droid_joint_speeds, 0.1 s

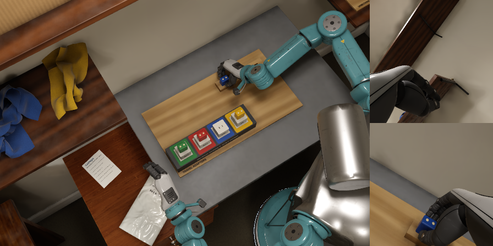R joints 109 40 -113 110 40 -71 118, 595 -185 905, 23 16 -96, 87 -47 13, 29, tips 15 25 124, 22 69 125, 4 69 126. L joints 59 87 -51 126 134 24 -57, 565 302 1143, 89 -25 -37, -32 23 -92, 0, tips 14 -41 124, 22 -50 125, 4 -50 125. Torso joints 245. Base. Camera 214 528 2421, 25 -29 -92, -83 -56 -4

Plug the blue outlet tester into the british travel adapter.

[0.00, 0.00, 0.00, 0.00, 0.00, 0.00, 0.00, 0.79, 0.000, 0.013, 0.000, 0.000, -0.012, 0.000, 0.000, -0.012, 0.000, 0.00, 0.00, 0.00, 0.00, 0.00, 0.00, 0.00, 1.00, 0.000, 0.000, 0.000, 0.000, 0.000, 0.000, 0.000, 0.000, 0.000, 0.000, 0.000, 0.000, 0.00]
